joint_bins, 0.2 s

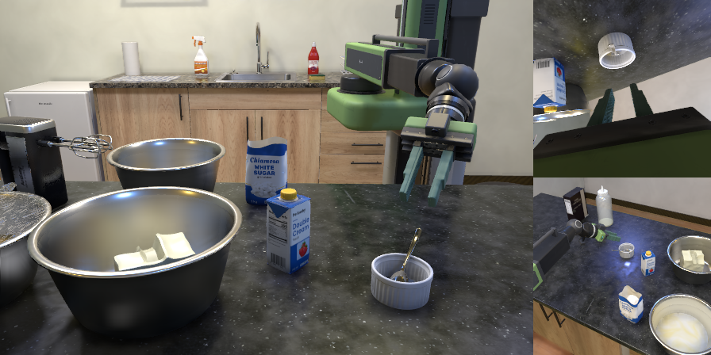R joints -87 168 -40 -47 50, 212 855 145, 50 66 -56, -80 60 0, 31. Torso joints 650. Camera 505 1467 396, -8 -94 -33, -100 9 -1

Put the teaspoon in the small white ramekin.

done
